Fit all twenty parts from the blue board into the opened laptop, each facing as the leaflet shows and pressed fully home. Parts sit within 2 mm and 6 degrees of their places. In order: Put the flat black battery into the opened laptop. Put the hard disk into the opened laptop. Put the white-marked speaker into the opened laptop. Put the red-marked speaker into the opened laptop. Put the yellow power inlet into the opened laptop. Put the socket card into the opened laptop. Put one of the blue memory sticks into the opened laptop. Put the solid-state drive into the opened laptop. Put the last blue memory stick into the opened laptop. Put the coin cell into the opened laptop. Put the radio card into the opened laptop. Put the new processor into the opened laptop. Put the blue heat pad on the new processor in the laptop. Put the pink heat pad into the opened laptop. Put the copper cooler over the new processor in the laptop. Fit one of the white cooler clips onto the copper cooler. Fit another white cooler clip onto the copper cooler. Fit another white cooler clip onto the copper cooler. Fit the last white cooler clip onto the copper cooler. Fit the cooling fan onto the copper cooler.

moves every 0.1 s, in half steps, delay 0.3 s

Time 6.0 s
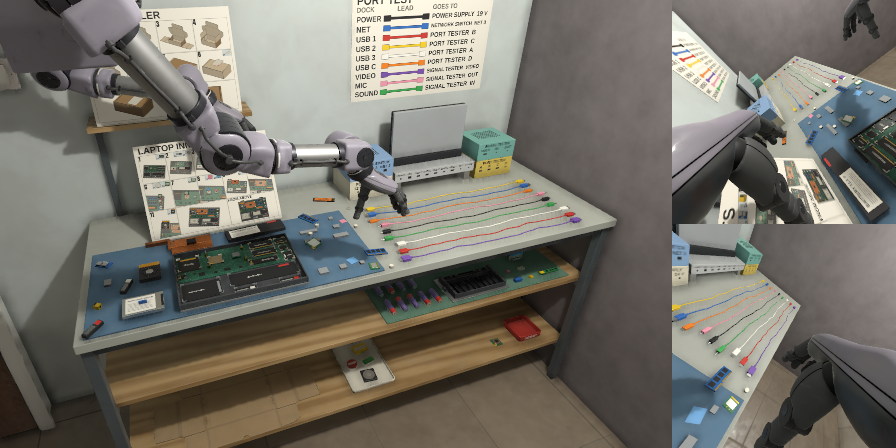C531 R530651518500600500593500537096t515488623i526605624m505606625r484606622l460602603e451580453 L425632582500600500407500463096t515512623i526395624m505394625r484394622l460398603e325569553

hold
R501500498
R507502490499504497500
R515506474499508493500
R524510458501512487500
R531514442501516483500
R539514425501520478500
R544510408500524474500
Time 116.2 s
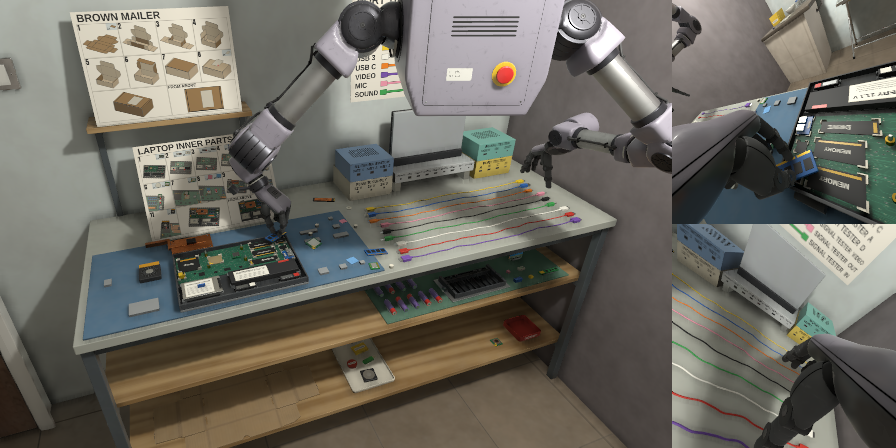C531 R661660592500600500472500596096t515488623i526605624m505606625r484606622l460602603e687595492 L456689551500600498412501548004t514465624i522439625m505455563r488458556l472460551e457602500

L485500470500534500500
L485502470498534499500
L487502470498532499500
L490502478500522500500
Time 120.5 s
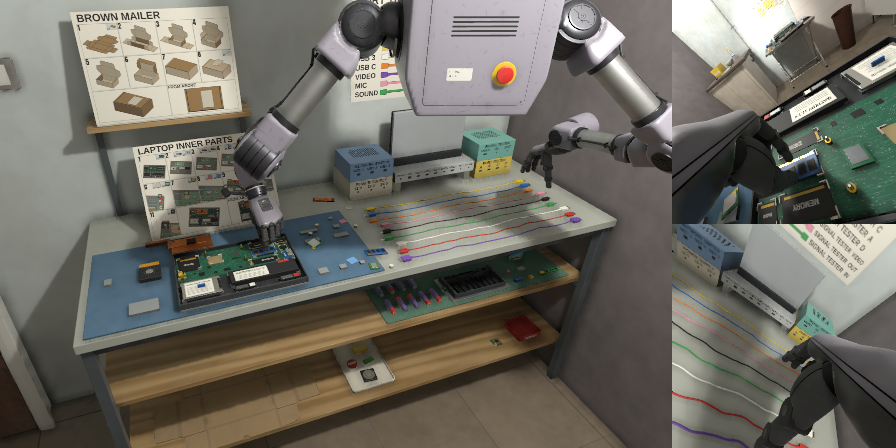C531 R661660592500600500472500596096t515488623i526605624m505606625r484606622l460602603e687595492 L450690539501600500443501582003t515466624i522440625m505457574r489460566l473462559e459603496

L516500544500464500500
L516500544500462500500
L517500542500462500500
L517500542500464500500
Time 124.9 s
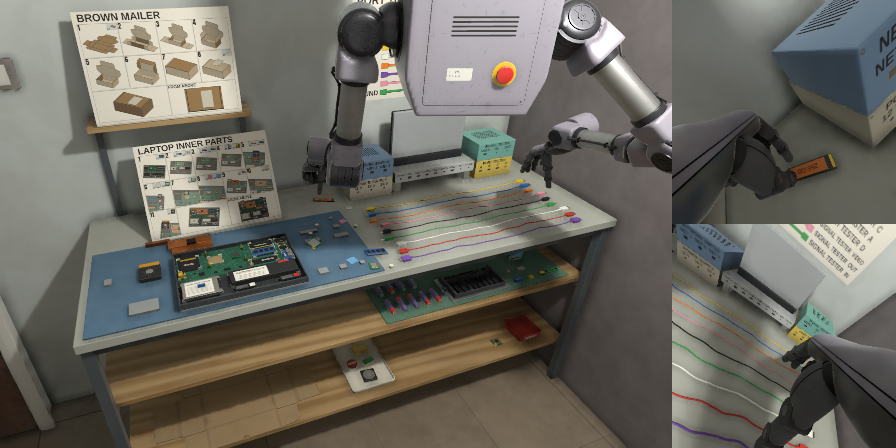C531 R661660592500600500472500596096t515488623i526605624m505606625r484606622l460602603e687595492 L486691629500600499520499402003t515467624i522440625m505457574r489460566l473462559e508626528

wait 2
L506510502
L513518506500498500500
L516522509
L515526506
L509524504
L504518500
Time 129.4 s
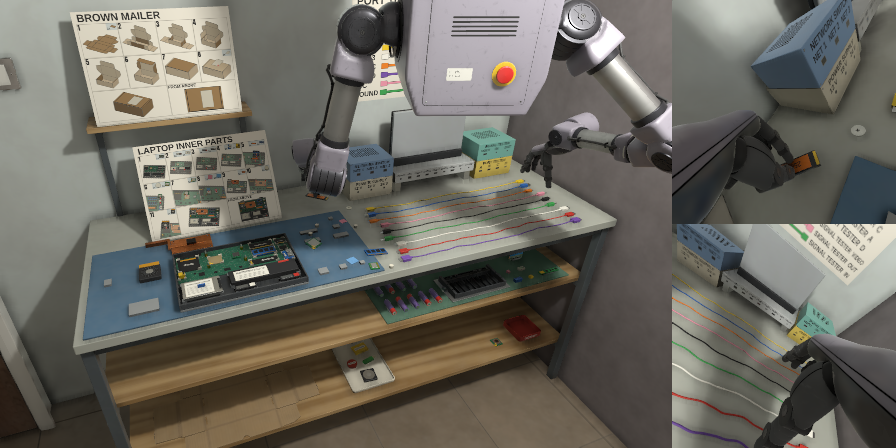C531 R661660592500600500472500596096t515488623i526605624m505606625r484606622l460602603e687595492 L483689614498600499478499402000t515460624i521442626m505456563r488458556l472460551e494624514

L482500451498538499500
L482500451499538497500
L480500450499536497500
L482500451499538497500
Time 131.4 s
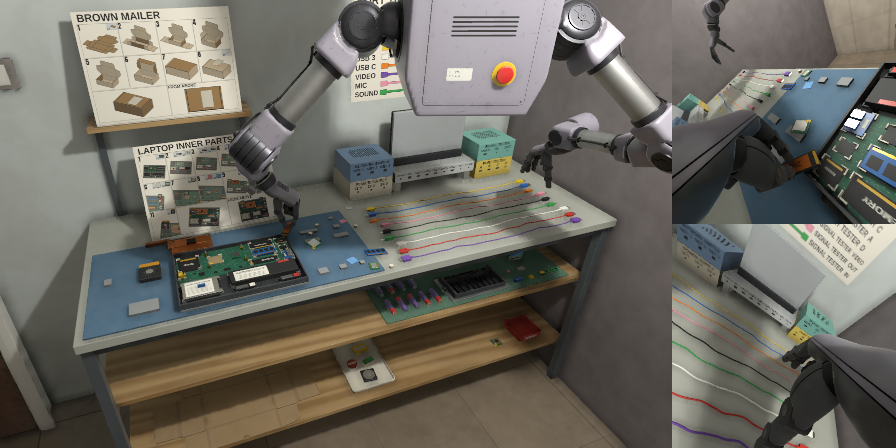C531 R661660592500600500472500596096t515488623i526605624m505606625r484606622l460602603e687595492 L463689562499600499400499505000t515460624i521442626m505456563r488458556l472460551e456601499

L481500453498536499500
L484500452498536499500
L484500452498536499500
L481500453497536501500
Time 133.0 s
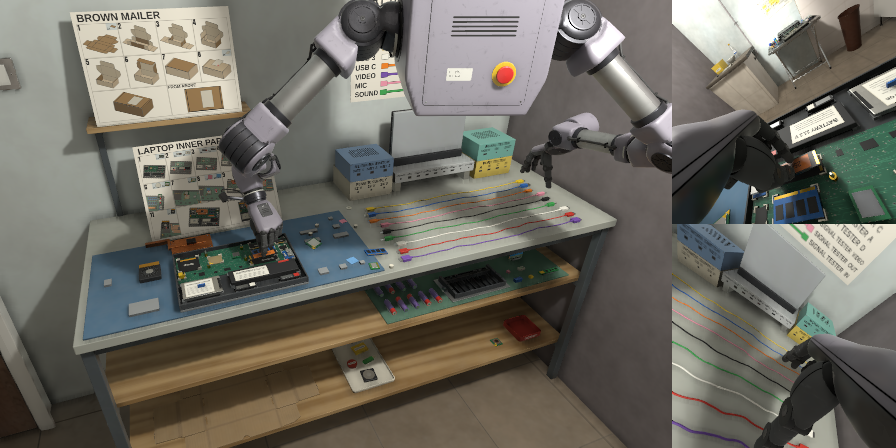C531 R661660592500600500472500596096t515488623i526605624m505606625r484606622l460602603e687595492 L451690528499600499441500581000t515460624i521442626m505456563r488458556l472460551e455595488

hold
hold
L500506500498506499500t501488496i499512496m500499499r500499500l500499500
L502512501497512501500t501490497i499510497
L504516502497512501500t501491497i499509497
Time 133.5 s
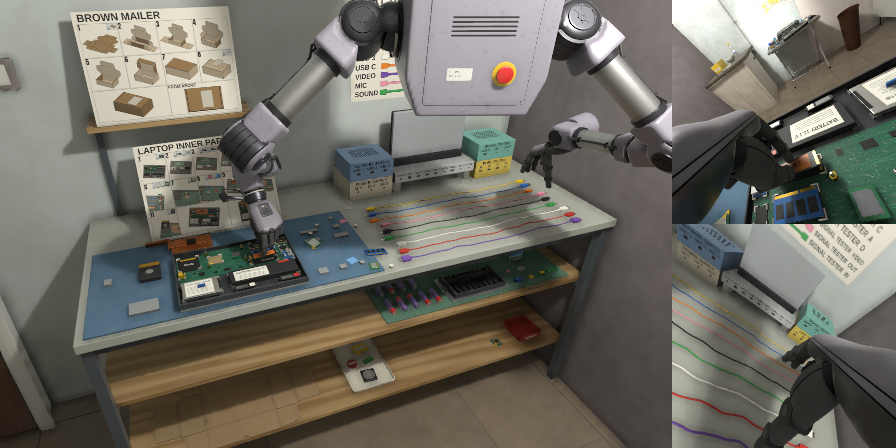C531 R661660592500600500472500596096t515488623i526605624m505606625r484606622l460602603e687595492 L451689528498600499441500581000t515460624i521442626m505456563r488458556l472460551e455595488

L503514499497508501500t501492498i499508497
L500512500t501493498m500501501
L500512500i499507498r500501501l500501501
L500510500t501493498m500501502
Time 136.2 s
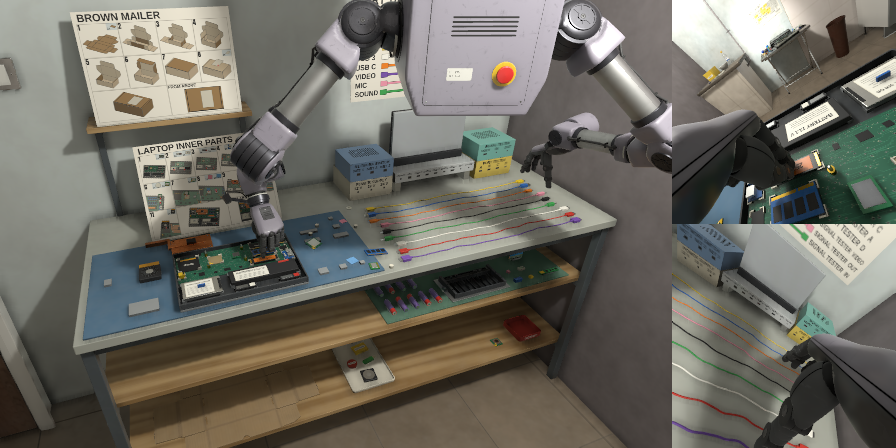C531 R661660592500600500472500596096t515488623i526605624m505606625r484606622l460602603e687595492 L451692528498600497448502585000t514460625i521451625m505456571r489460563l473462557e460601489

L500494500
L500486500r500500501
L500484500
L500484500
L500488500
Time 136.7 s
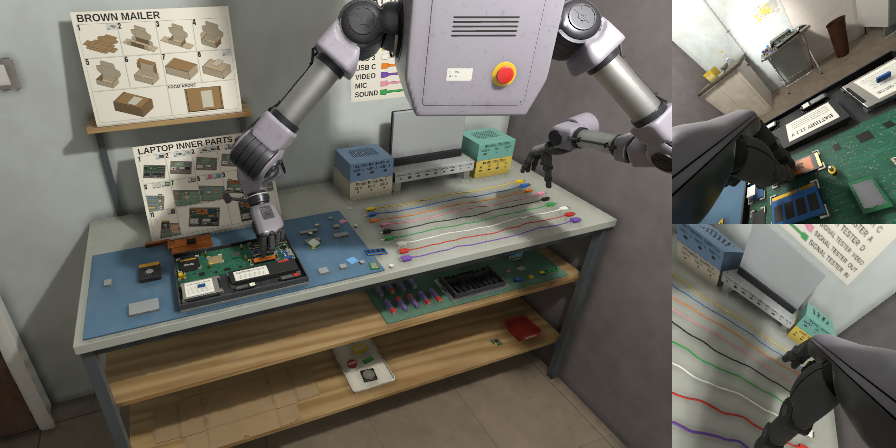C531 R661660592500600500472500596096t515488623i526605624m505606625r484606622l460602603e687595492 L451691528498600497448502585000t514460625i521451625m505457574r489460565l473462559e459599488

hold
hold
hold
hold
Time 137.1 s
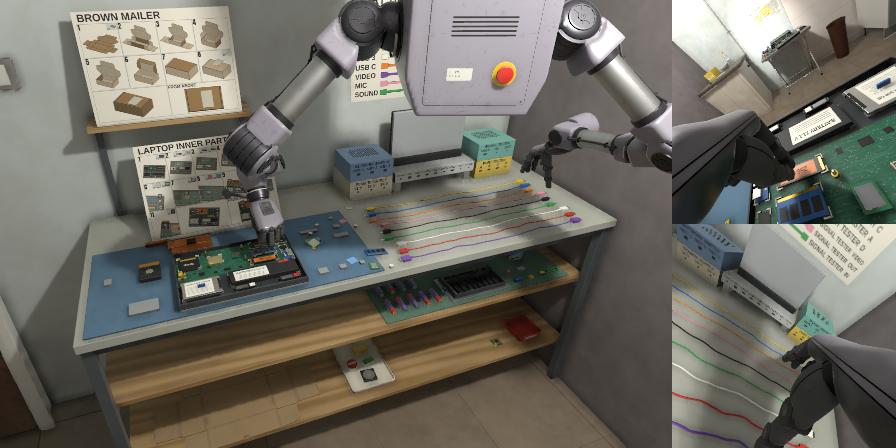C531 R661660592500600500472500596096t515488623i526605624m505606625r484606622l460602603e687595492 L451688528498600497448502585000t514460625i521451625m505457574r489460566l473462559e457597488

B500499501
B500492507
B501480518
Lm500500501 B503466530
B504454540
B505445547
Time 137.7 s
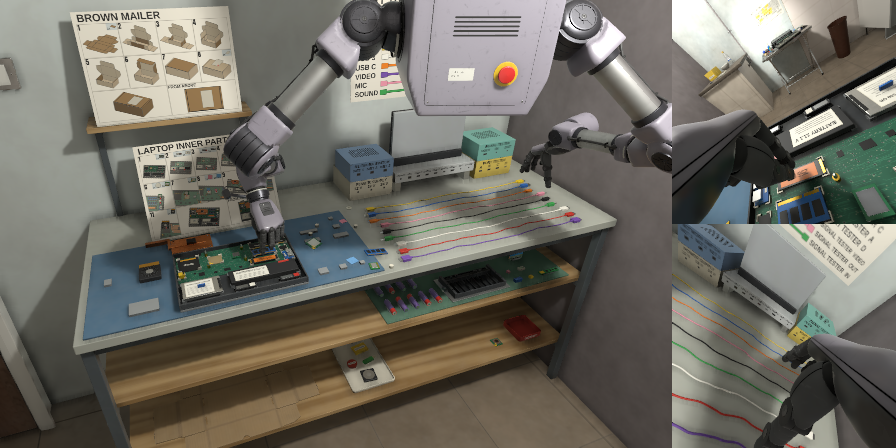C531 R662661595500600500469500595096t515488623i526605624m505606625r484606622l460602603e691595495 L454688526498600497446502584000t514460625i521451625m505457574r489460566l473462559e461597486

B505440552
B506438554
B506439554
B505444550
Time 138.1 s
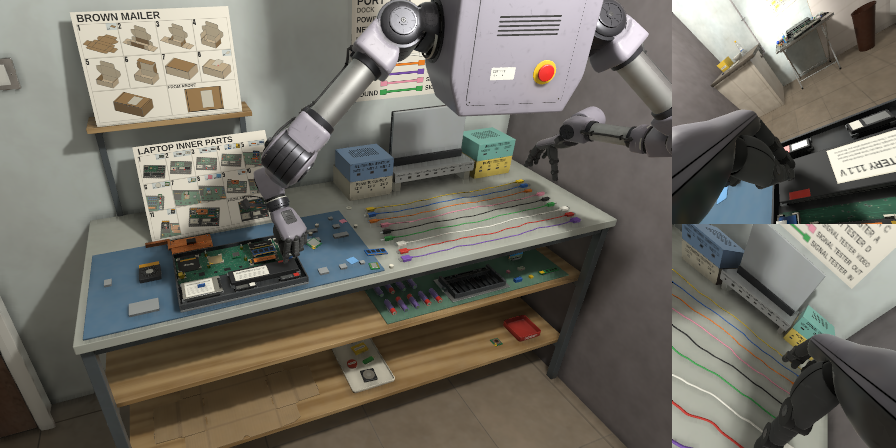C531 R672660609500600500457500590096t515488623i526605624m505606625r484606622l460602603e714595514 L475688513499600496435502576000t514460625i521451625m505457575r489460566l473462559e487597474

B504453542
B503462534
B502475522
B501489510
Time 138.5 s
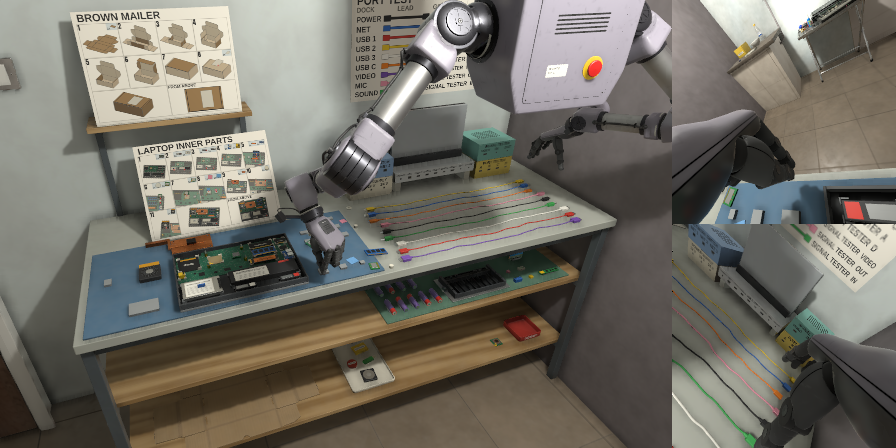C531 R680660627500600500444500583096t515488623i526605624m505606625r484606622l460602603e736595539 L500688502499600496424502565000t514460625i521451625m505457575r489460566l473462559e517597466

hold
hold
hold
hold
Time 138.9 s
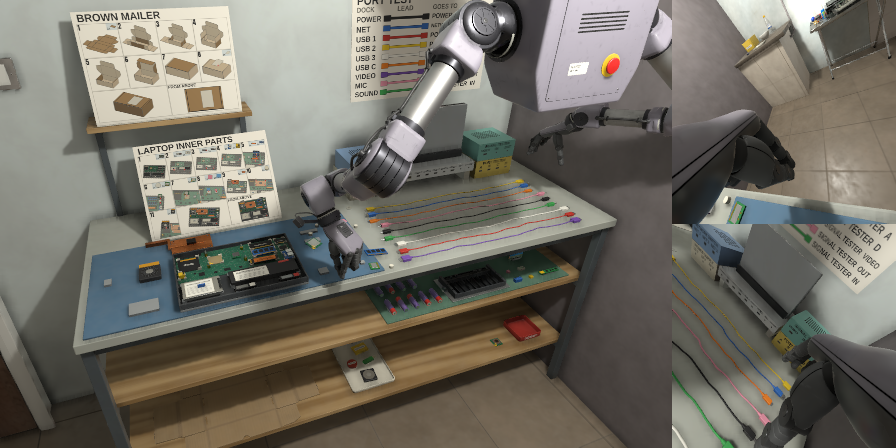C531 R682660633500600500440500580096t515488623i526605624m505606625r484606622l460602603e741595547 L507688501499600496422502562000t514460625i521451625m505457575r489460566l473462559e526597464

hold
L500500500
hold
hold
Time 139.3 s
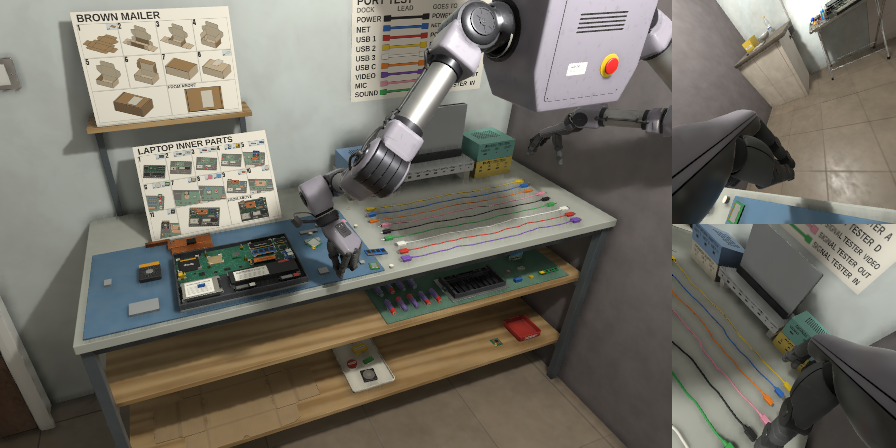C531 R682660632500600500441500580096t515488623i526605624m505606625r484606622l460602603e741595547 L507688500499600496422502562000t514460625i521451625m505457575r489460566l473462559e525597464

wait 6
L508500512499492502500
L516502529498482504500t501501499i500496501
L527502553498472504500t501507500i501489502
L538504573500466504500t501510499i501491499
L546504585499464506500i501487500
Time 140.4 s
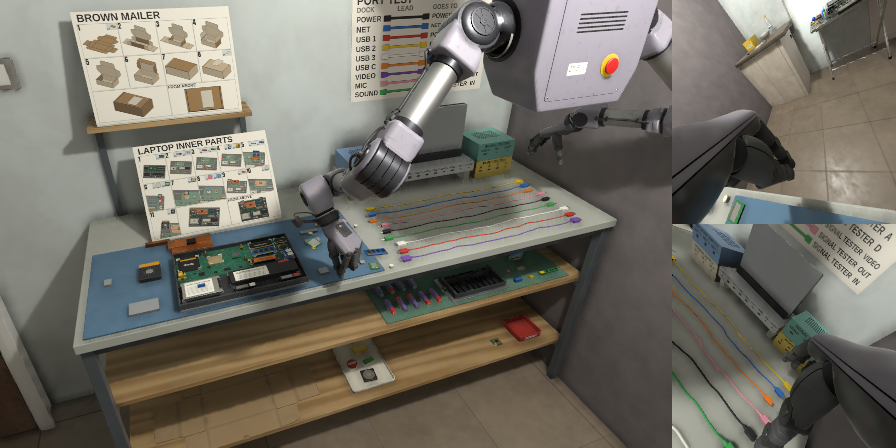C531 R682660632500600500441500580096t515488623i526605624m505606625r484606622l460602603e741595547 L508688502498600496419501559000t514460625i521451625m505457575r489460566l473462559e526598465

L549504588499464506500i501491499
L548504590501464507500
L548504590501464507500i500498500
L546504585501464507500
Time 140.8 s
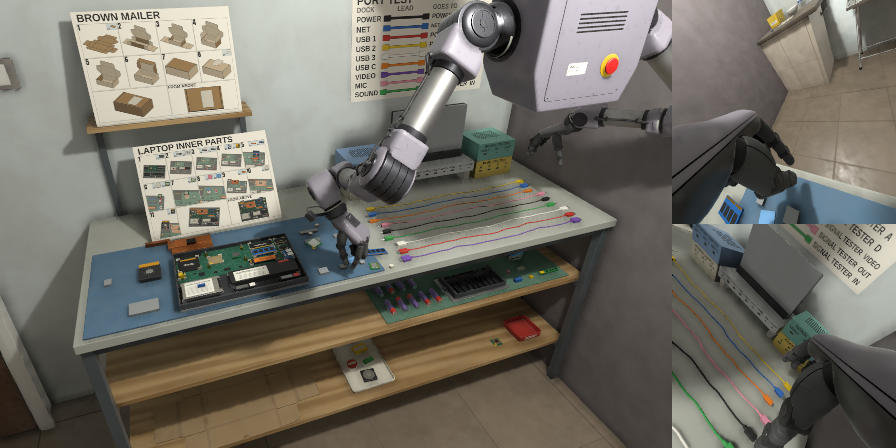C531 R682660632500600500441500580096t515488623i526605624m505606625r484606622l460602603e741595547 L516689518496600494407498538006t515469624i522440625m505457575r489460566l473462559e533607472

L542504579501466507500
L533502560502466505500
L522500540504462506500
L508500517506444507500
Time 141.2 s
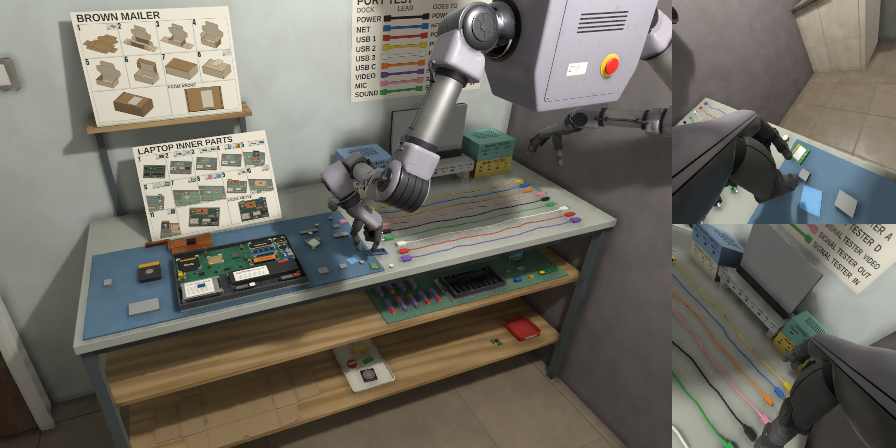C531 R682660632500600500441500580096t515488623i526605624m505606625r484606622l460602603e741595547 L526690536492599493401493512009t515470624i522436626m505457575r489460566l473462559e543616481

L501502503508426508500
L500500496510412507500
L502500496512402507500
L499500497512398507500
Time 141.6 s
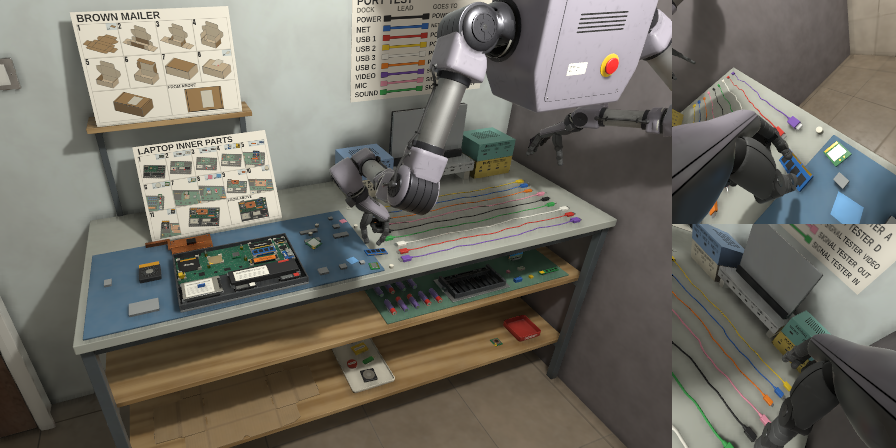C531 R682660632500600500441500580096t515488623i526605624m505606625r484606622l460602603e741595547 L530690544490599492404488476009t515470624i522436626m505457575r489460566l473462559e544614475

L501500498514396508500
L501500498514396508500
L501500498513398510500
L501500498513398510500
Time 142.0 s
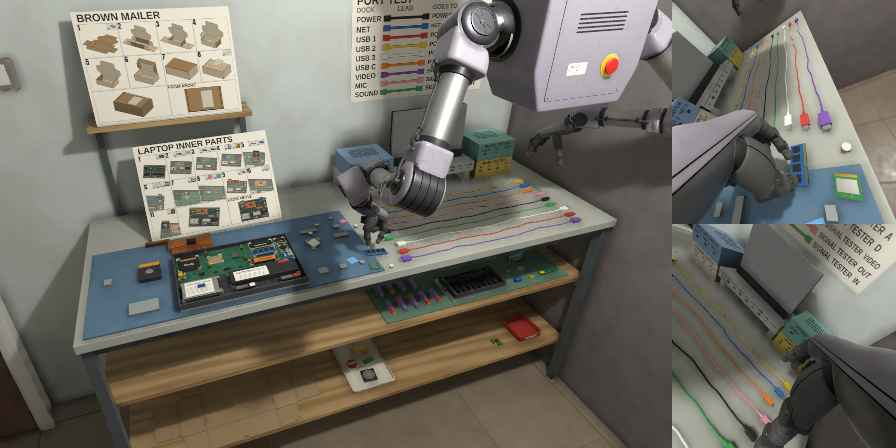C531 R682660632500600500441500580096t515488623i526605624m505606625r484606622l460602603e741595547 L529690544490599491446488417009t515470624i522436626m505457575r489460566l473462559e550607460

L503500499511402509500
L503500499509416508500
L502500501505438509500
L500502500502464505500
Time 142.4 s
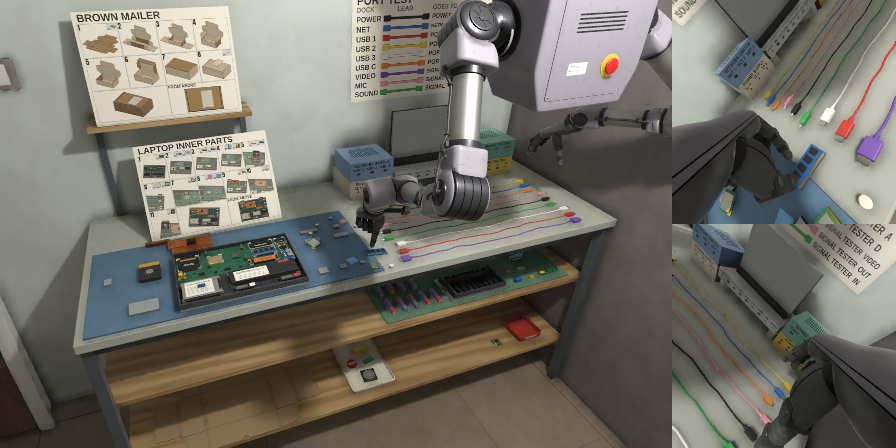C531 R682660632500600500441500580096t515488623i526605624m505606625r484606622l460602603e741595547 L530690544492599493519495402009t515470624i522436626m505457575r489460566l473462559e575609459

hold
L499500497
hold
hold
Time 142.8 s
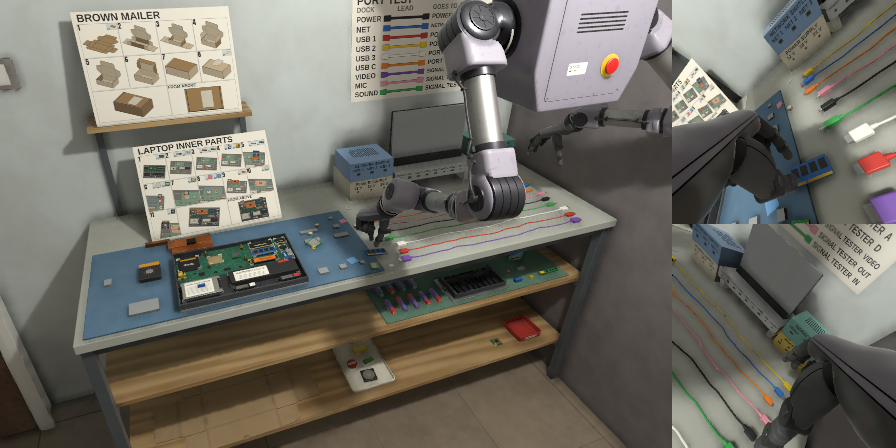C531 R682660632500600500441500580096t515488623i526605624m505606625r484606622l460602603e741595547 L530690544491599493554499416009t515470624i522436626m505457575r489460566l473462559e585610462

hold
hold
L504510502501500503500
L509518504
L513524506
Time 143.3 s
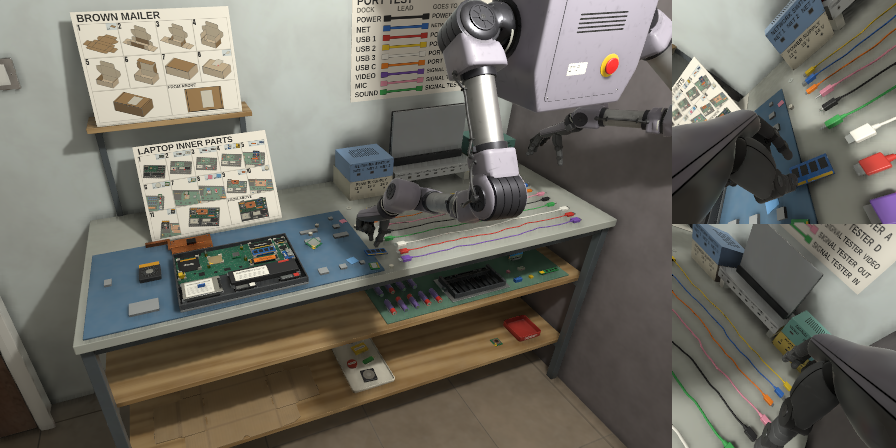C531 R682660632500600500441500580096t515488623i526605624m505606625r484606622l460602603e741595547 L530690544490599493554500416009t515470624i522436626m505457575r489460566l473462559e585610462

L512526507499500502500
L507524503
L502518501
L496514498
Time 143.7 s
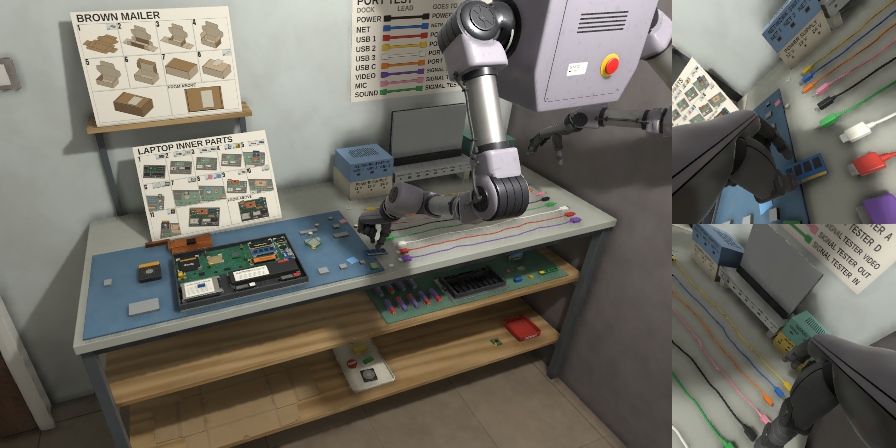C531 R682660632500600500441500580096t515488623i526605624m505606625r484606622l460602603e741595547 L532694544489599493554501416009t515470624i522436626m505457575r489460566l473462559e588612465

L496510498
hold
hold
Lt500499500
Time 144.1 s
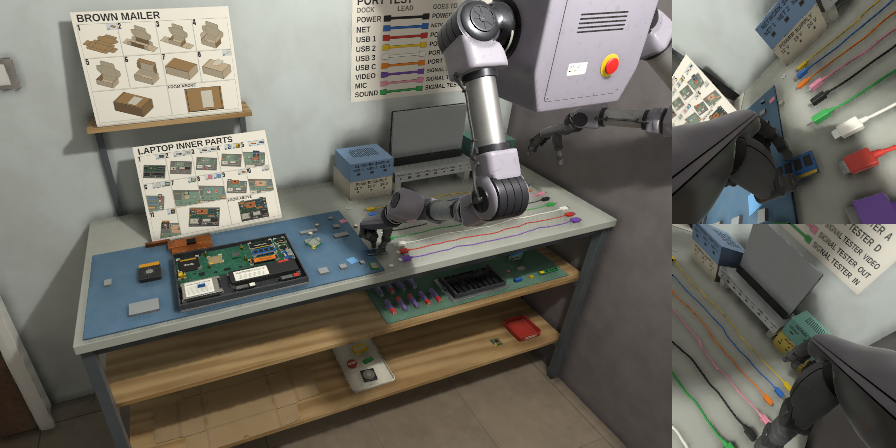C531 R682660632500600500441500580096t515488623i526605624m505606625r484606622l460602603e741595547 L532698545488599493554501416009t515470624i522436626m505457575r489460566l473462559e587613466

Lt500495500
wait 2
Lt500495500
Lt501495500
Lt501494500
Lt501493499
Lt500492499
Lt500492499
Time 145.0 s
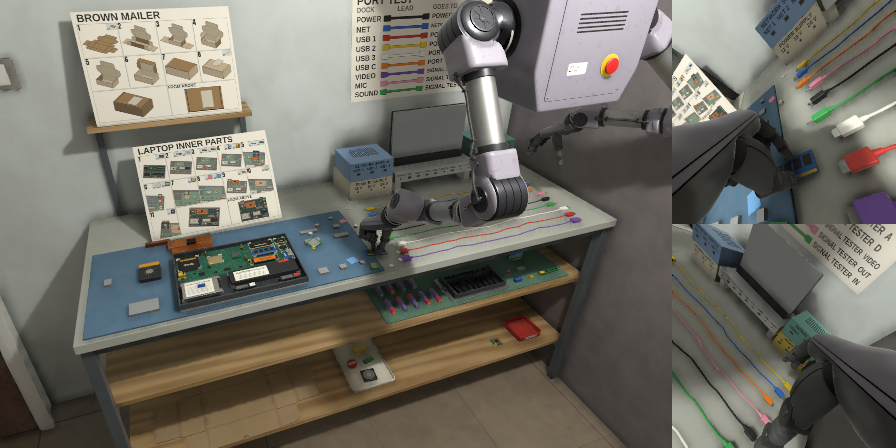C531 R682660632500600500441500580096t515488623i526605624m505606625r484606622l460602603e741595547 L532698544489599493554501416006t515466625i522436626m505457575r489460566l473462559e587613466

Lt500493499
Lt501493498i500505499m500500499
L499498502t501489496i499510497m500500497r500500498l500500498
L499490502t502485494i499513496r500500497
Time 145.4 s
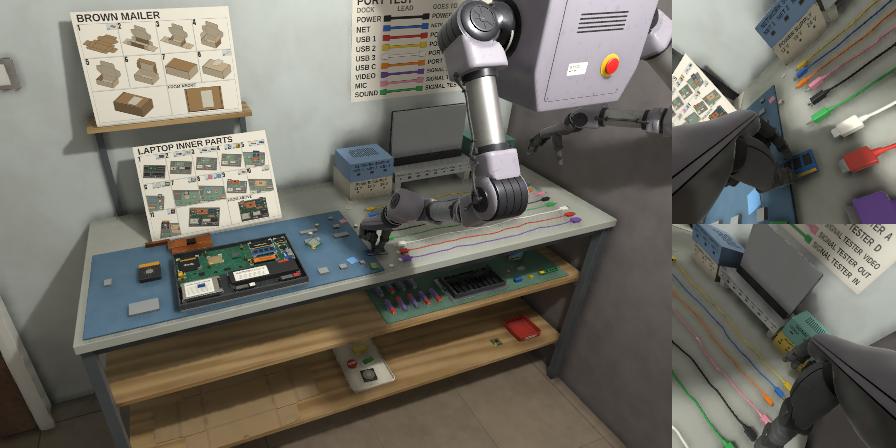C531 R682660632500600500441500580096t515488623i526605624m505606625r484606622l460602603e741595547 L532698544489599493554500416003t514463626i522435626m505457575r489460566l473462559e587613466

L499472502m500500497l500500497
L500456500m500500497r500500497
L500456500m500500497r500500497l500500498
L499464502m500500497l500500498
L500482500m500500497r500500497l500500498
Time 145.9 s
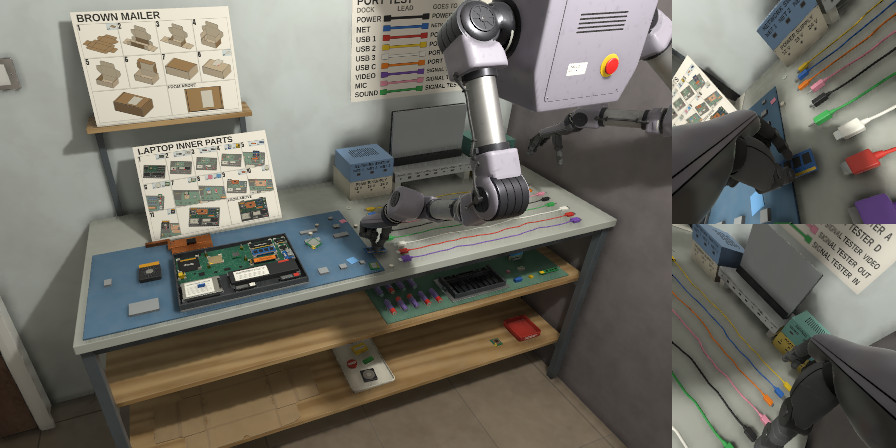C531 R682660632500600500441500580096t515488623i526605624m505606625r484606622l460602603e741595547 L532694545488599493554501416001t514462625i522436626m505457571r489460563l473462556e588611464

L500494500
Lm500500497r500499497l500499498
hold
Lm500500497r500499498l500499498
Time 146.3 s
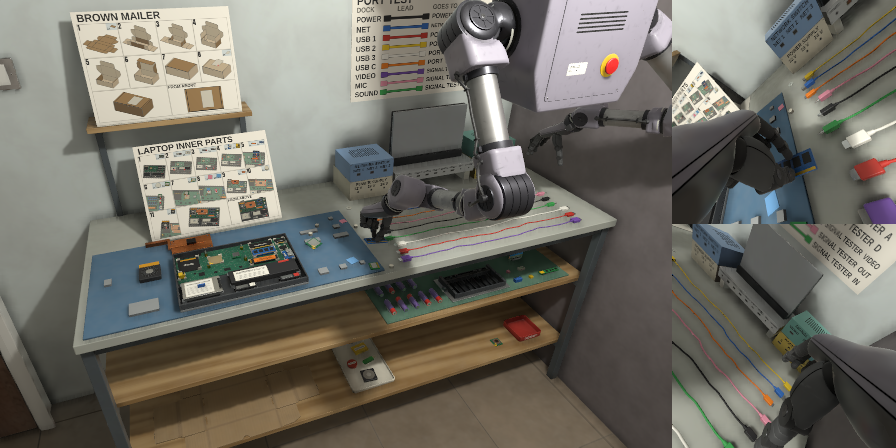C531 R682660632500600500441500580096t515488623i526605624m505606625r484606622l460602603e741595547 L532688545488599493554501416001t514462624i522436626m505456567r489460559l473462554e589610463

hold
L491500501
L476500501m500499499r500498499l500499499
L452500499503500499500
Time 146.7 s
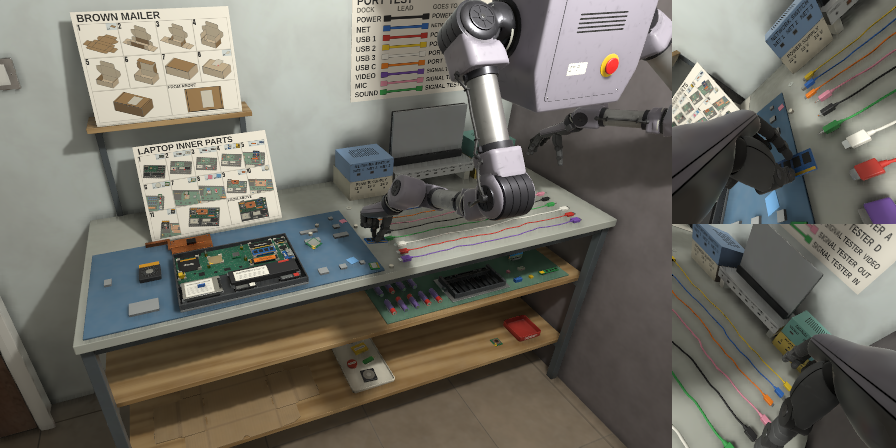C531 R682660632500600500441500580096t515488623i526605624m505606625r484606622l460602603e741595547 L532688545488599493554501416001t514462624i522436626m505456564r488459557l473461552e589610463

L426500499503500497500
L410500501502500496500
L406500501502500496500
L406500501503500497500
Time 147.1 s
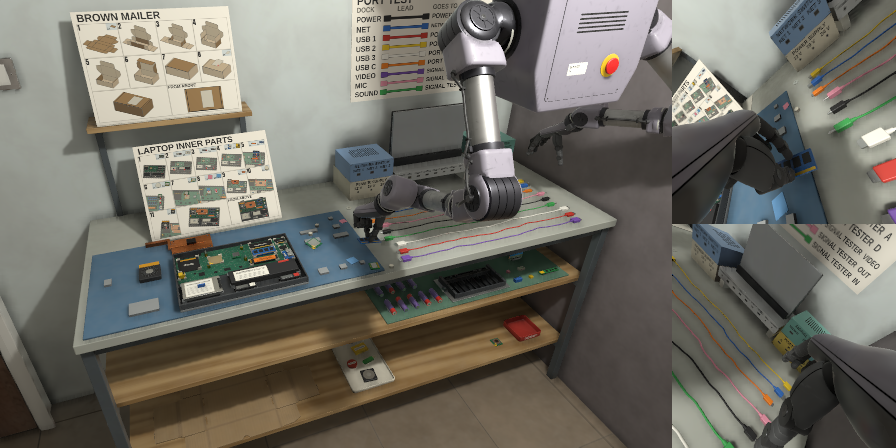C531 R682660632500600500441500580096t515488623i526605624m505606625r484606622l460602603e741595547 L523688545490599495554501416001t514462624i522436626m505456563r488457556l472460551e576610461

L409500500503500497500
L412500502503500497500
L414500502503500497500
L415502501502498496500
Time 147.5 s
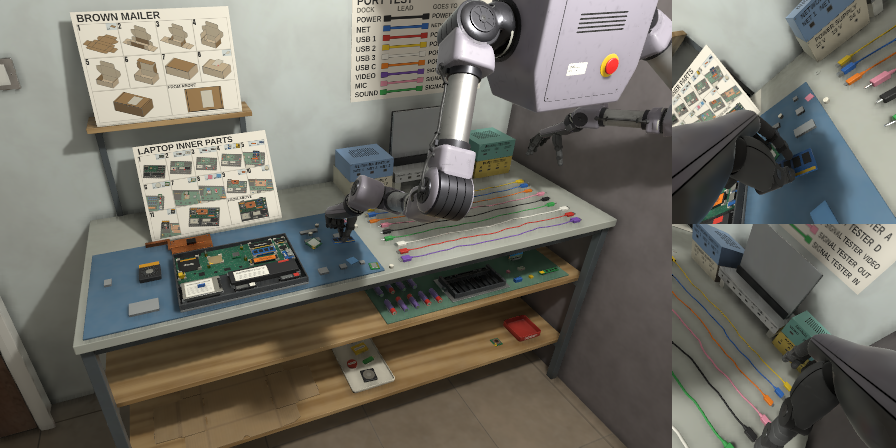C531 R682660632500600500441500580096t515488623i526605624m505606625r484606622l460602603e741595547 L502688545493600497554501416001t514462624i522436626m505455563r488457556l472460551e553608460

L415502501502498496500
L417500501503500497500
L417500501
L419500500501500498500
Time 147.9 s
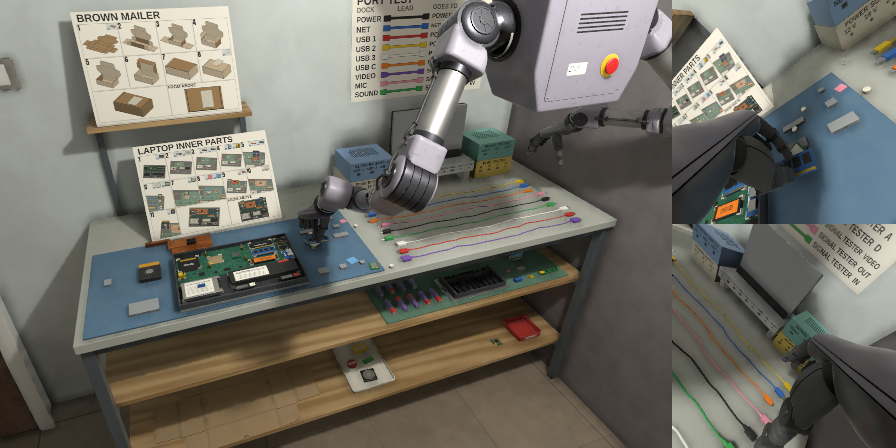C531 R682660632500600500441500580096t515488623i526605624m505606625r484606622l460602603e741595547 L484689545496600499555501416001t514462624i522436626m505455563r488457556l472460551e537604463

L423500502502500496500
L421500501503500497500
L424500500503500497500
L428502500
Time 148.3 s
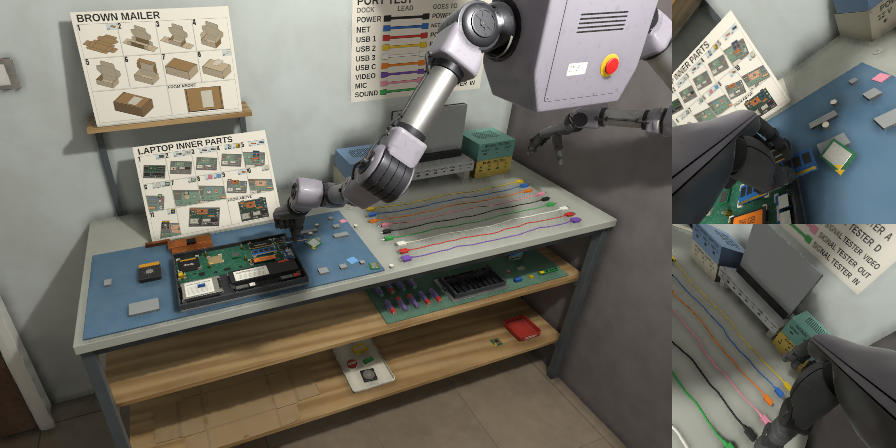C531 R682660632500600500441500580096t515488623i526605624m505606625r484606622l460602603e741595547 L467689546498600500555501416001t514462624i522436626m505455563r488457556l472460551e526601470

L430502501501500498500
L441502501501500498500
L454502500501500498500
L474502500
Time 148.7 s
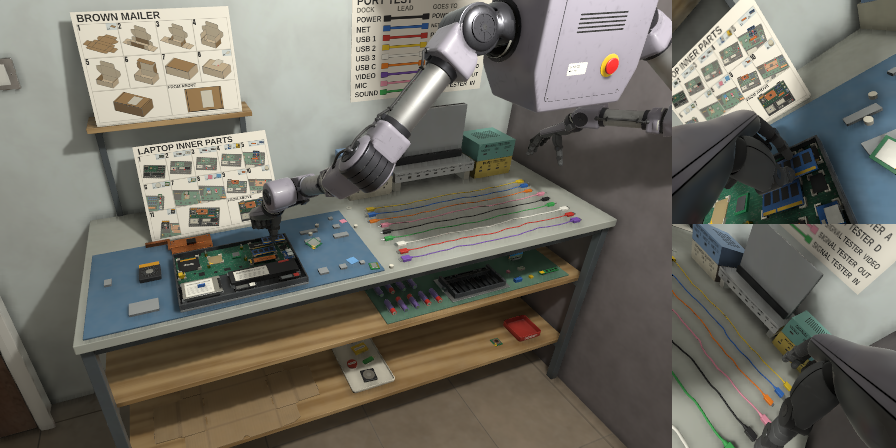C531 R682660632500600500441500580096t515488623i526605624m505606625r484606622l460602603e741595547 L451689546501600503554502416001t514462624i522436626m505455563r488457556l472460551e518600479

L491502501500500500500
hold
hold
hold
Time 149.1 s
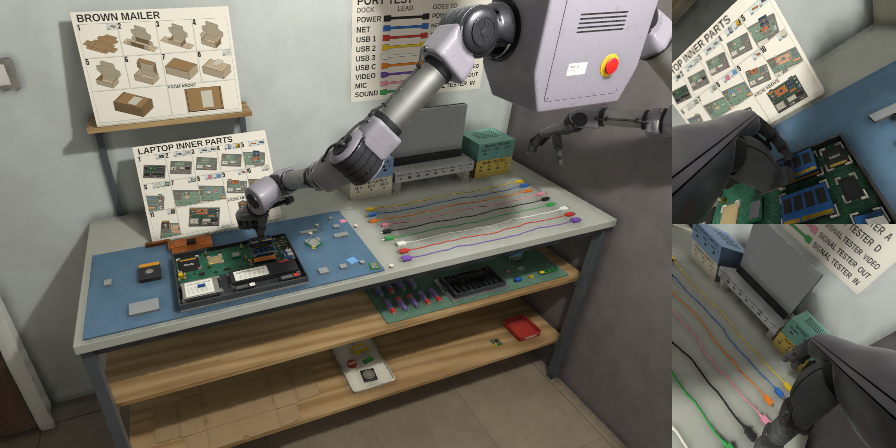C531 R682660632500600500441500580096t515488623i526605624m505606625r484606622l460602603e741595547 L445689546501600503554502416001t514462624i522436626m505455563r488457556l472460551e514600485

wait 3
L500506500t502489496i499511496
L500512500t502490497i499510497
L500514500500502500500t501491497i499509497
L499514502t501492498i499508498
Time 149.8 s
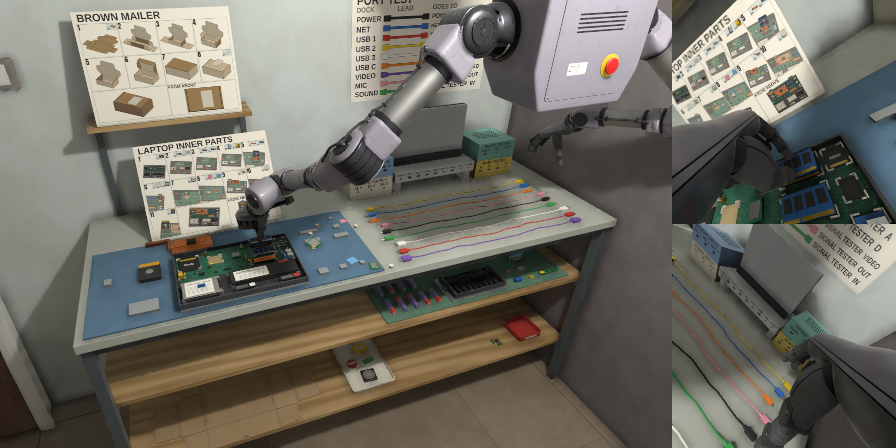C531 R682660632500600500441500580096t515488623i526605624m505606625r484606622l460602603e741595547 L445690546501600503554502416001t514462624i522436626m505455563r488457556l472460551e515601485

L498512499i499507498m500500501r500500501
L500510500t502493498r500501501l500500501
L500508500
L500508500m500500501r500501501
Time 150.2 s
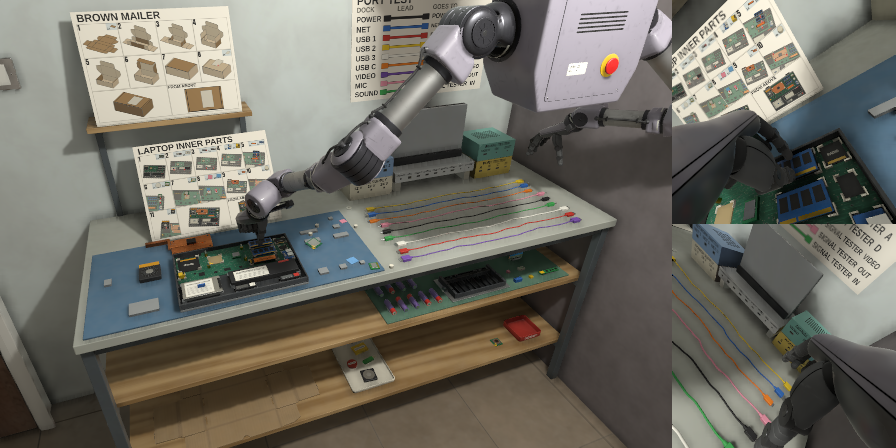C531 R682660632500600500441500580096t515488623i526605624m505606625r484606622l460602603e741595547 L445693546501600503554502416001t514462625i522436626m505455563r488457556l472460551e515602488

Lt501493498i499506498r500500501l500501501
Lm500500502
L501502498r500500501
L501500498l500500501
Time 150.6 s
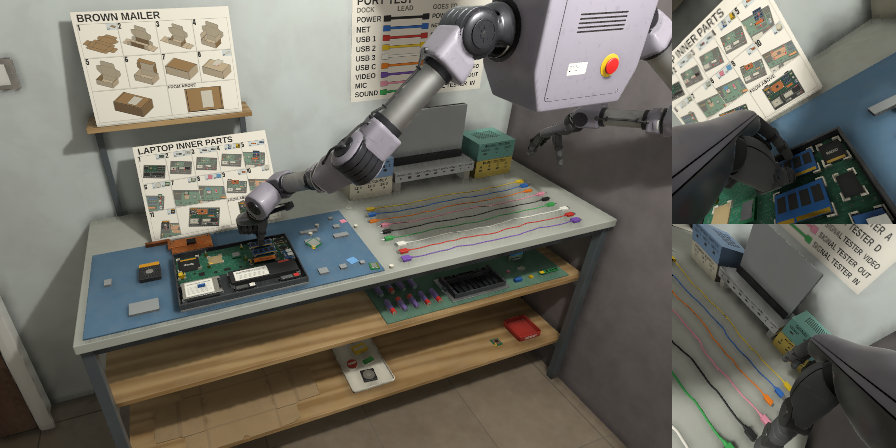C531 R682660632500600500441500580096t515488623i526605624m505606625r484606622l460602603e741595547 L444694546501600503553502416002t514463625i522437626m505455564r488458557l472461552e515602489

L501496498
L500494500
L500492500
L499492502t501495498r500500501
Lt500500499
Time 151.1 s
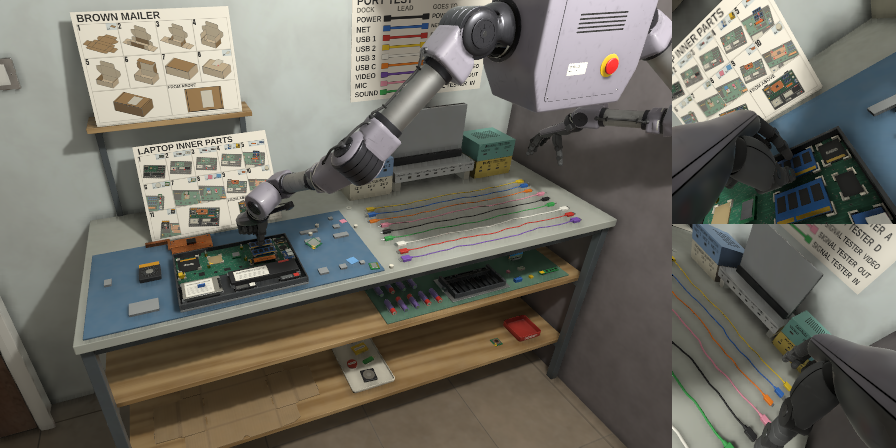C531 R682660632500600500441500580096t515488623i526605624m505606625r484606622l460602603e741595547 L445693546501600503554502416000t514461625i522437625m505455566r488458558l473461553e515602488

Lt500507502i501496502m500501509r500502508l500502506
Li500499502
Li500501501
Lt500502500i500501500l500500502
